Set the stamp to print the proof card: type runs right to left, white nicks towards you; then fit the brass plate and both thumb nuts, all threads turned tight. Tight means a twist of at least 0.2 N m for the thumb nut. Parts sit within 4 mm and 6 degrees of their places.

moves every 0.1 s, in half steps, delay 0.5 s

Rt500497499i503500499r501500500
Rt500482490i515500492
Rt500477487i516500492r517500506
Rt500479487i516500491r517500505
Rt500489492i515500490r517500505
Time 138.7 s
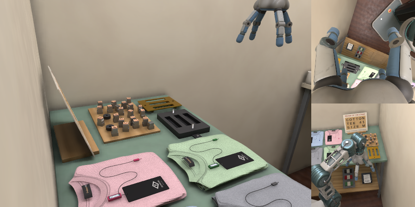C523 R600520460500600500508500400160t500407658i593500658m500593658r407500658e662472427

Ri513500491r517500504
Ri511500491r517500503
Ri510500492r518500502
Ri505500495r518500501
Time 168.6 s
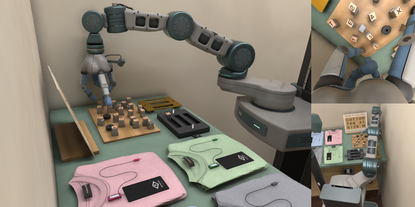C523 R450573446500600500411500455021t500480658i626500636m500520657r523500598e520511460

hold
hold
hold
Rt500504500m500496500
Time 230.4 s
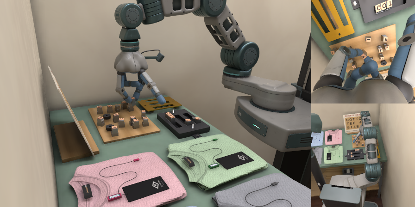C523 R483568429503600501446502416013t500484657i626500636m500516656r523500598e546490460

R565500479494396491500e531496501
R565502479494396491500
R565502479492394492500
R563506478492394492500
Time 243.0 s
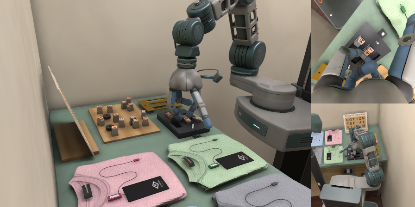C523 R525578418502600495409500458012t500485657i626500636m500516658r523500598e572480464

Rt500490498m500507500
Rt500497500m500503500
Rt500503501m500499500
Rt500505502
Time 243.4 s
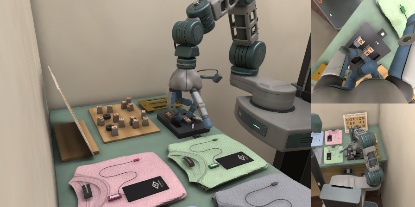C523 R525579418502600495409500458012t500485657i626500636m500516658r523500598e572480464

Rt500506501
Rt500503500
Rt500501500
hold
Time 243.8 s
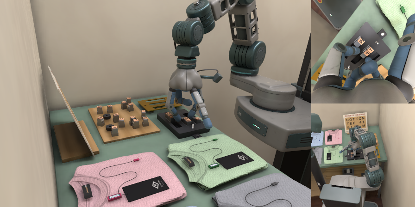C523 R525578418502600495409500458028t500475656i626500636m500522658r523500598e572480464

hold
R500482500
R498466500
R489466507500502500500
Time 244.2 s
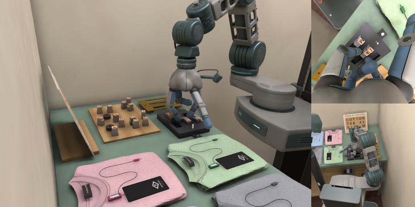C523 R525578418502600495409500458020t500481657i626500636m500520657r523500598e572480464

R477478517500504500500
R456488534502506500500
R437490549502508500500
R422492562504510499500
R411494571504510501500e459520511
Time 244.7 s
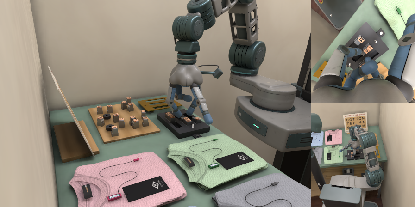C523 R525574418502600495409499458020t500481657i626500636m500520657r523500598e573479465

R406496574502510502500e452526513
R406498574502510502500e448526514
R406500574502510502500e446524514
R407504572503510503500e443528513
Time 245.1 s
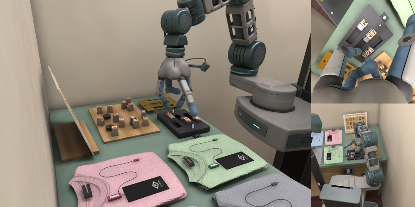C523 R515571426502600496407500463020t500481657i626500636m500520657r523500598e570480467

R416506566503510503500e443532511
R429506557505510503500
R447510540
R466512524502504502500
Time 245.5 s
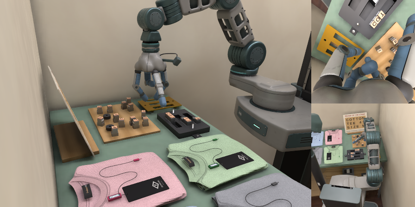C523 R495570442502600498405501469020t500481657i626500636m500520657r523500598e559484470

R486510511
hold
hold
hold
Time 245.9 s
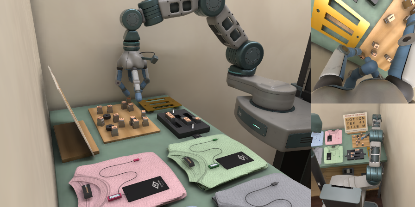C523 R478571455501600499403501476020t500481657i626500636m500520657r523500598e548491472

hold
hold
hold
R498512500
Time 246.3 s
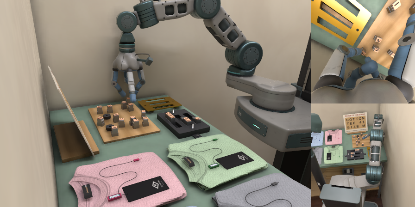C523 R476573458501600500403501477020t500481657i626500636m500520657r523500598e544493473

R498524500
R498526500500502500500
R500520500
R500510500
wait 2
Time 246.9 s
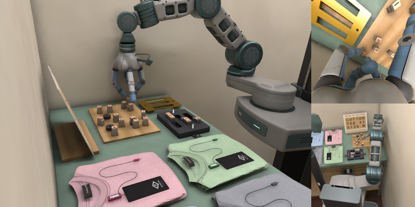C523 R476574458500600500403500477020t500481657i626500636m500520657r523500598e544493472

Rt500504500m500496500
hold
Rt500503500
hold
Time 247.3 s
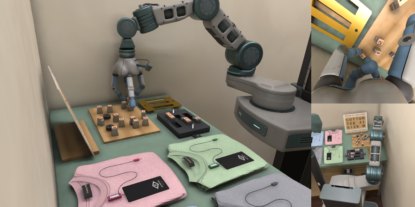C523 R475578458500600500402500478020t500481657i626500636m500520657r523500598e543494472

Rt500501500m500498500
Rt500502500m500497499
Rm500496499
Rt500503499m500495498
hold
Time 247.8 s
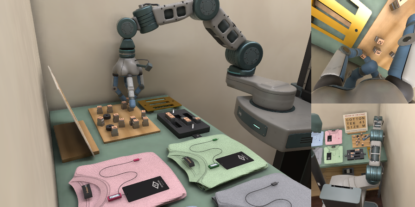C523 R475578458500600500402500478014t500484658i626500636m500517658r523500598e543494472

Rm500495497
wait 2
R500488500
R500474500
R500462500
R502460500500496500500
R505468495500484500500
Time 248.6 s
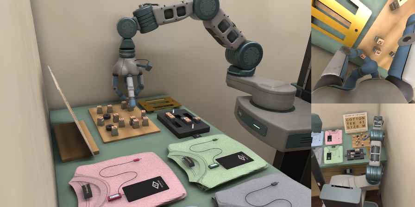C523 R475578458500600500402500478012t500484658i626500636m500516657r523500598e543494472

R512480489500464498500
R523490476502436498500
R531492464501410496500
R541494454501398496500e521496483
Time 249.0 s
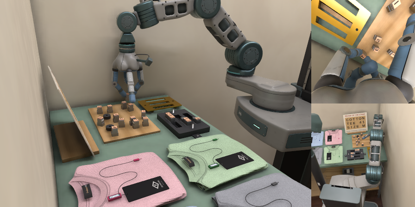C523 R475572458500600500403500478012t500484658i626500636m500516657r523500598e544493472

R546496449499396494500
R550496450499396494500
R550496448497396495500
R549498446496396493500
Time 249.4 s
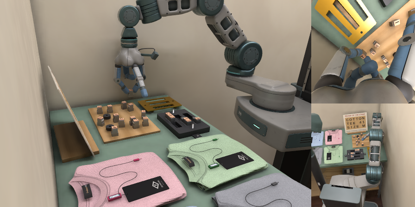C523 R479569454501600501416501446012t500484658i626500636m500516657r523500598e546490472

R548498448496396493500
R548500448496396493500e519496484
R548500448494396493500e519496485
R550500450494396491500e517498484
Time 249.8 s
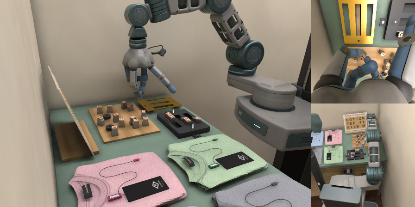C523 R489568444503600502476503403012t500484658i626500636m500516657r523500598e551488468

R550502446494396491500
R548504448492396492500
R548504448492396492500
R543506454492398492500
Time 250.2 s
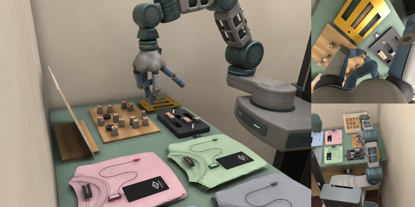C523 R499567433506600503550500413012t500484658i626500636m500516657r523500598e556486464

R538508459490402492500
R526510472492422492500
R517510484495448495500
R507514492497476497500e499508496
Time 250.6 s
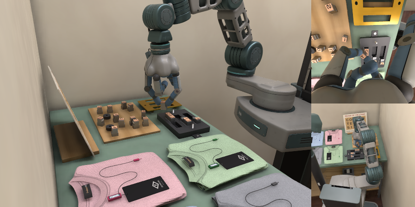C523 R509568422509599504596492472012t500484658i626500636m500516657r523500598e559485461

R502518498498492498500e500512500
R500520502
R500520500
R500516500
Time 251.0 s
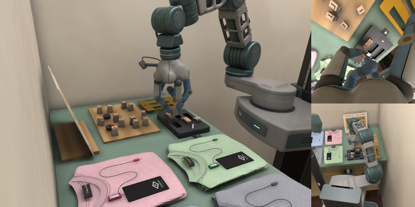C523 R516570414512599506593487535012t500484658i626500636m500516657r523500598e560484457

R498512500
R498506500
hold
R498500498500500502500
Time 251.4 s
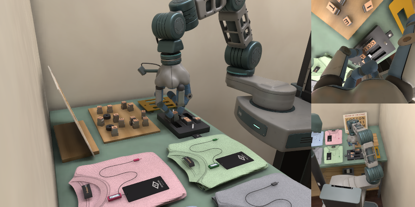C523 R517573414512599505590487542012t500484658i626500636m500516657r523500598e560486456

R495500497
R495500497
R496502499
R502504502496500509500
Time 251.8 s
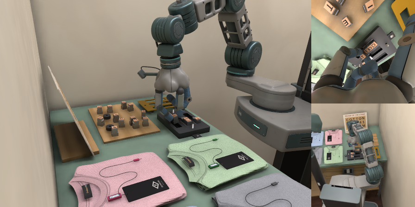C523 R517576414512599505590487541012t500484658i626500636m500516657r523500598e559487455

R507504505494500518500
R508504507498500517500
R501508506504500509500
R498512502507500505500
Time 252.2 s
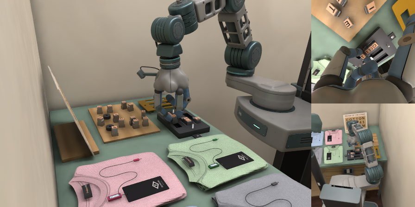C523 R516576413511599505590487541012t500484658i626500636m500516657r523500598e559487455

R500508502
R502504502504500501500
hold
hold
